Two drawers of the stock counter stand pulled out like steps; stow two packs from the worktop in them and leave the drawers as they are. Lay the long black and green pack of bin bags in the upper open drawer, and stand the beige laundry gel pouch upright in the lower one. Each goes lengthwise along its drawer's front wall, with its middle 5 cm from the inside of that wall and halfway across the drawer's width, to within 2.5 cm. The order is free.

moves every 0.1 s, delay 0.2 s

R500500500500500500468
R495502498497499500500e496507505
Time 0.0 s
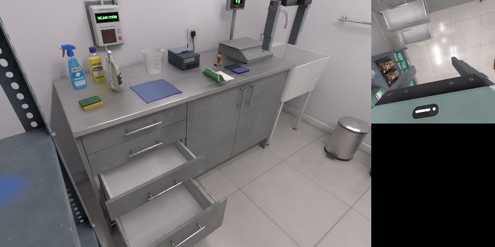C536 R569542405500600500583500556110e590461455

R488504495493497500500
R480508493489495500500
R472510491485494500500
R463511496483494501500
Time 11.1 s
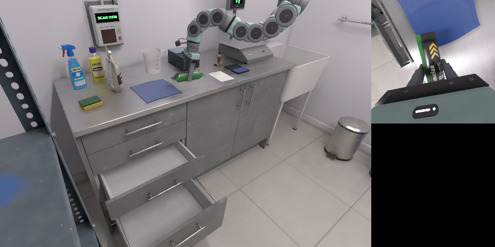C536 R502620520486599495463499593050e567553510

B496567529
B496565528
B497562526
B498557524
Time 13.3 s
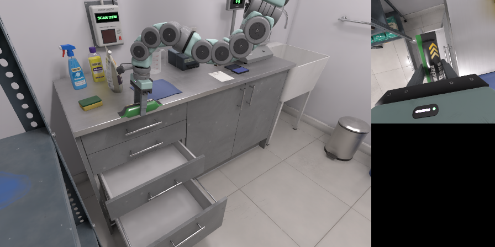C536 R453623441487599492445499584050e517557440

R500524500e500522500
R500525500e501522500
R500522500e500521500
R500518500e500520500
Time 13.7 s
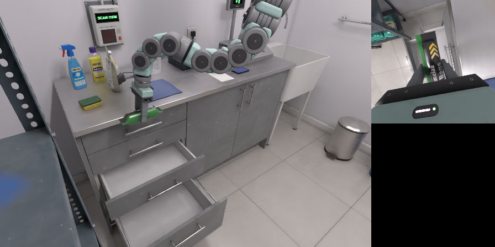C536 R453633441487599492445499584050e517565440

R499519500e500521500
R500521500e500522500
R500521500e500522500
R500521500e500522500
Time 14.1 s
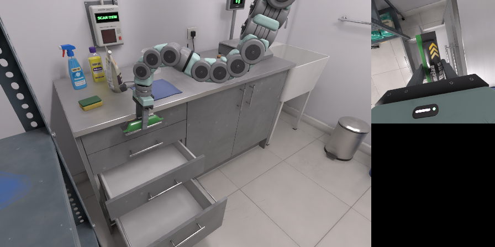C536 R453642441487599492445499584050e517575440

R500522500e500522500
R500520500e500521500
R500520500e500521500
R499520500e500521500
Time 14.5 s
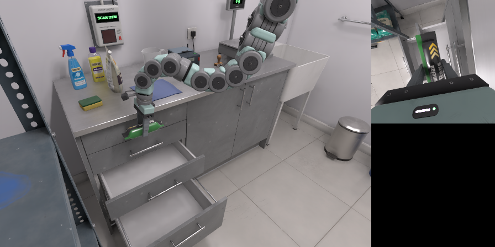C536 R453652441487599492445499584050e517584440

R500522500e500521500
R500519500e500520500
R500519500e500520500
R499519500e500520500
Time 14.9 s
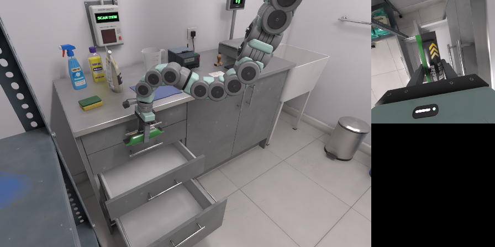C536 R453661441487599492445499584050e517593440

R500520500e500520500
R500519500e500520500
R500520500e500521500
R500519500e500521500
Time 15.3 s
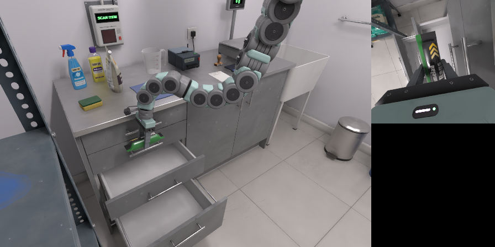C536 R453670441487599492445499584050e517602440

R500520500e500521500
R500521500e500521499
R500521500e500521500
R500519500e500520500
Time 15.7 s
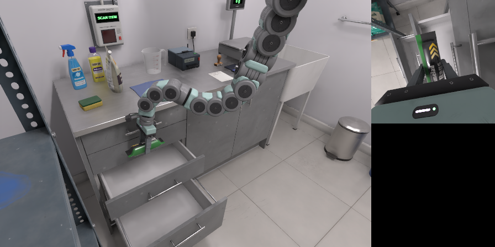C536 R453678441487599492445499584050e517611440

R499519500e500520500
R499520500e500520500
R500520500e500520500
R500518500e500520500
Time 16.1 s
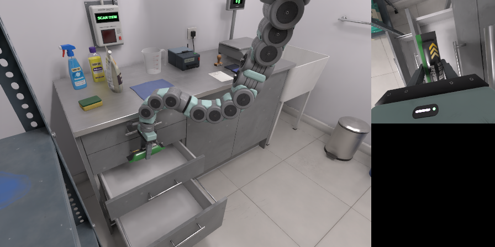C536 R453687441487599492445499584050e517620440

R500519500e500521500
R500520500e500521500
R500520500e500520500
R499516500e499519500
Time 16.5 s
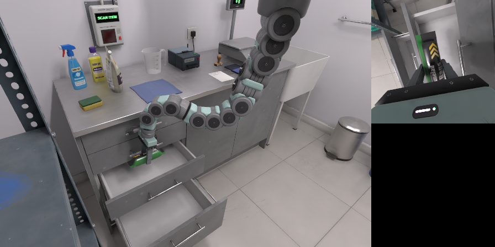C536 R453696441487599492445499584050e517629440

R499512500e499517499
R500509500e500512499
R500505500
hold
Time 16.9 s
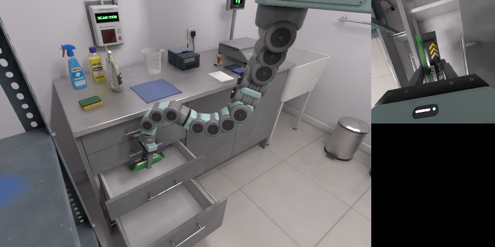C536 R453703441487599492445499584050e517637440

hold
hold
R507512506
R514525512
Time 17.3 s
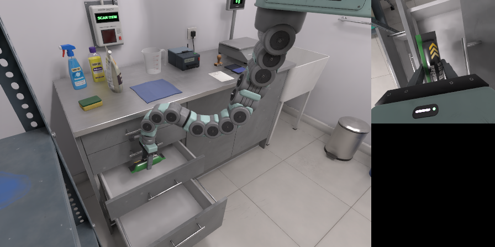C536 R453705441487599492445499584050e517638440

R519537516499499500500
R518542516
R510545513
R504547509
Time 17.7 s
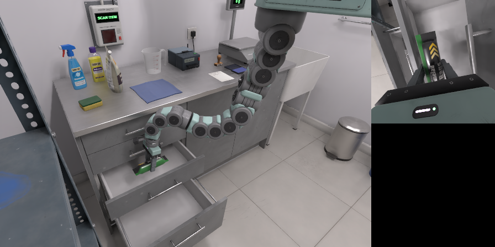C536 R458714445488599491445500583050e521643443

R499543505
R499537503
R501527501
R501517500
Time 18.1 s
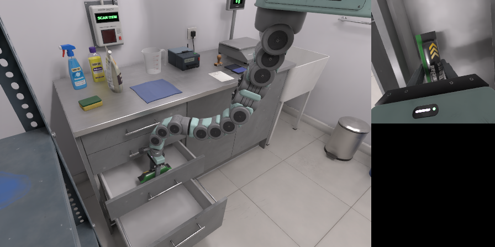C536 R460734449488599491444501583050e522649447

R499507501
hold
hold
hold
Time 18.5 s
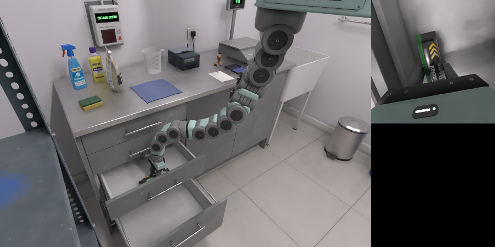C536 R460743449487599491445500583050e521651448

hold
R501501500500500500514
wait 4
R500500500
hold
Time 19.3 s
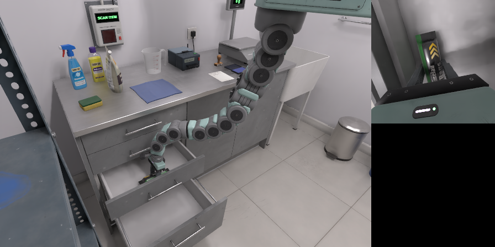C536 R460743449487599491445500583055e522651448

hold
hold
R498486499
R495470497
R488457493500500501500
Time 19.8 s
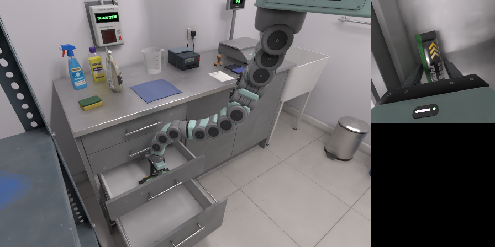C536 R460743449487599491445500583064e522651448

R483453489499500501500
R477452484498501501500
R473453481499502501500
R472454477499504501500
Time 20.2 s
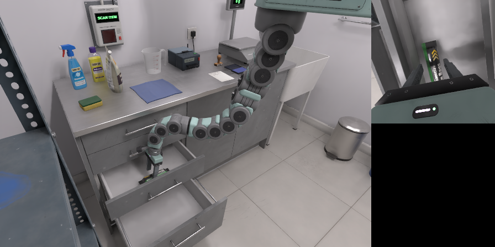C536 R456726446485598491445499583064e521646445

R473455474499506501500
R472454474499507501500
R474455474499508500496
R474456473499508500500
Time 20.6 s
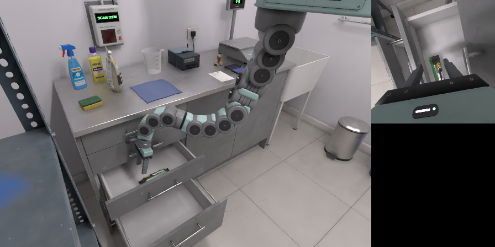C536 R445707438482598490450499586064e513638439

R474455473499509500500
R475456473499509500500
R475455474500509501500
R474454476500510501500
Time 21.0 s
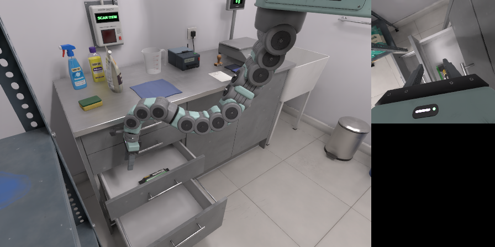C536 R434688426480598492461500592060e502626430

R474453479499511501500
R474452484499511502500
R474450488500512502500
R473450494500513502500
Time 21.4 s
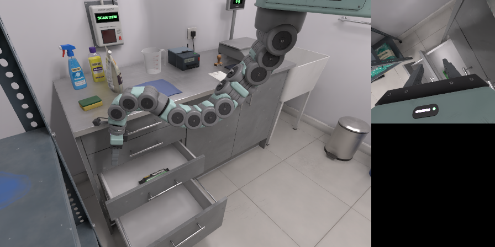C536 R422668416477597494475500597060e491612422

R471447501499514504500
R474449507499514504500
R476450511500514503500
R475450516500514504500
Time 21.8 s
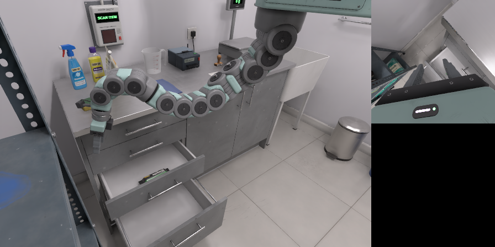C536 R411646414472596499494500600060e482595419

R475450521500514504500
R478453525501514504500
R478453528501514505500
R479455530501514505500
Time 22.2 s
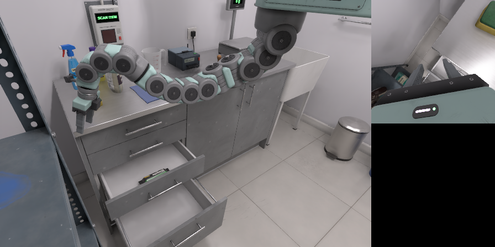C536 R400625420468594505515500599060e473578423

R480456533501514504500
R482457536501515504500
R485457539502515505500
R489460542502515504500
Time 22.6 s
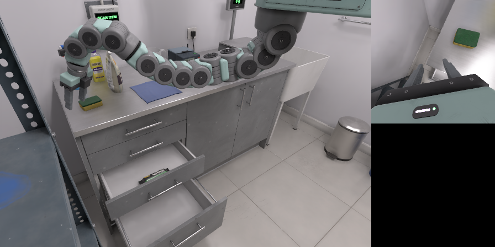C536 R391606433464592514536500593060e467561429

R493463545502515503500
R497465548502515503500
R502469549502514502500
R506472551502514502500
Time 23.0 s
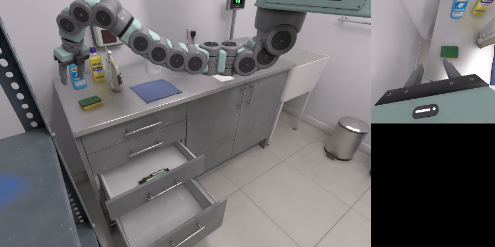C536 R386588452463590525556500583060e464544435

R509475553502514502500
R514481553501514501500
R517483554501513500500
R520486553500512500500
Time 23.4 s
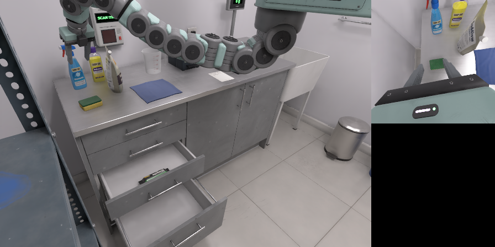C536 R389576473467588534572500570060e463533443

R523490553500512500500
R525494553500511499500
R525496548500510499500
R521497540500508499500e504497517
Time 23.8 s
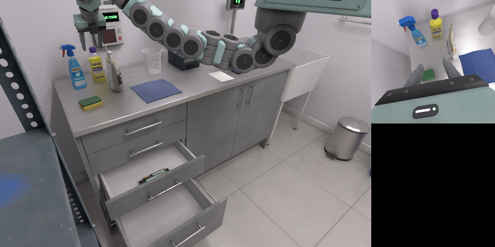C536 R398570496473588540583501555060e465529455

R516499528500506499500e503496508
R508499513e501495503
R503500505500501500500e501500500
hold
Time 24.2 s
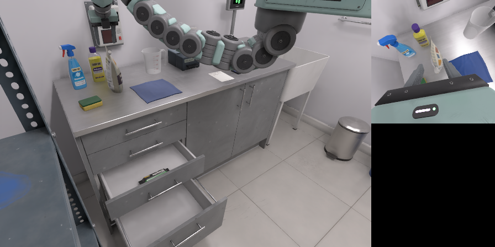C536 R407569513479588542589500545060e467529462

hold
R498510504500500499484
R496522509499500499500
R494533513498500499500
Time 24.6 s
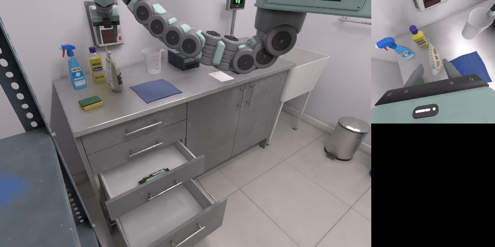C536 R408569514479588542590500544060e467529463

R493539515
R493537514
R494533511
R495524508500499501500
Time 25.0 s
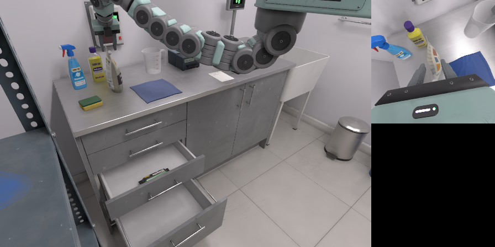C536 R405581519481589540590499544044e466534467

R496516506
R498509503
hold
hold
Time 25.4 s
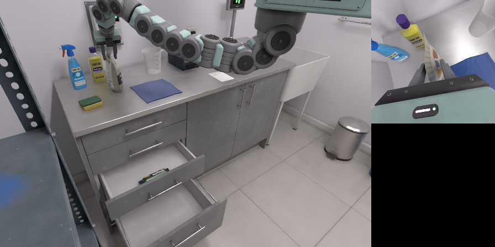C536 R403592523480589540589500545044e465541470

R500500500500500500460
R501500500500500500460
R501500500500500500460
hold
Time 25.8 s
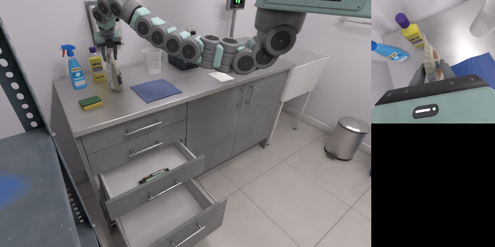C536 R403593523480589540589500545044e465542470

R499500500500500500460
R500500500500500500467
hold
R500499500
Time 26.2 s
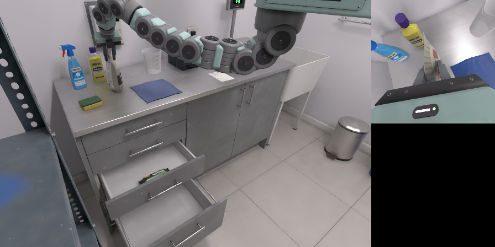C536 R403593523480589540589500545025e466542470

hold
hold
hold
hold
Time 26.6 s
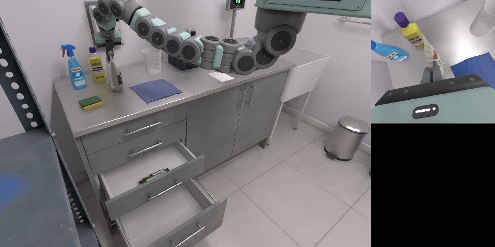C536 R403594523480589540589500545004e466543470

hold
hold
R499496500
hold
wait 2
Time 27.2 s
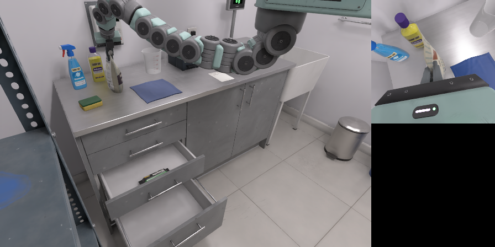C536 R403593523480589540589500545004e466542470

R499486496500499500500
R497474490500497500500
R491466477500492500500
R487463464500488500500
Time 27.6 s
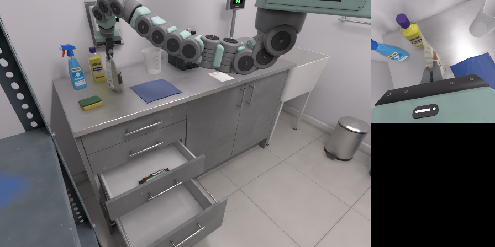C536 R403591522479589540589500546004e466541470

R485468453501485500500
R484478447500483500500
R483485445500482500500
R483487446500482500500
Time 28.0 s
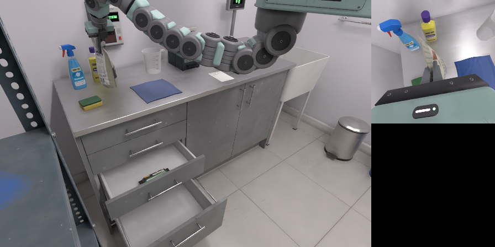C536 R398579506473589536579499561004e465534463

R483490444500481500500
R484493445500481500500
R485496444499482500500
R486496444499483501500
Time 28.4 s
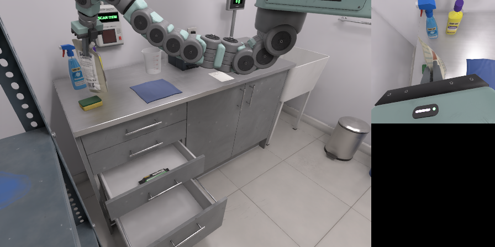C536 R391575483465589528559499580004e465534454

R487498443499483501500
R488500443500483500500
R489502444500484500500
R491502444499485501500
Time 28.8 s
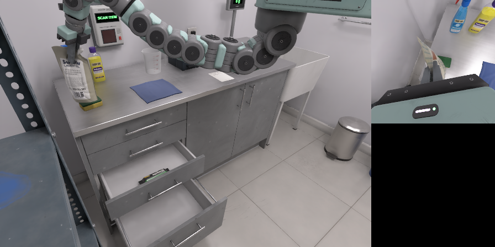C536 R385576459459590517537499593004e464534445

R493505444499486501500
R495508444500487501500e501507474
R497511445500488501500e501509473
R498513446500490501500e502510473
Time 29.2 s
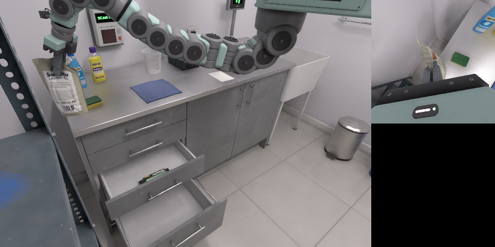C536 R382580435457590508517499599004e464534436

R501518449499491501500
R506524451499491501500
R510531457500492500500
R513535461500492500500
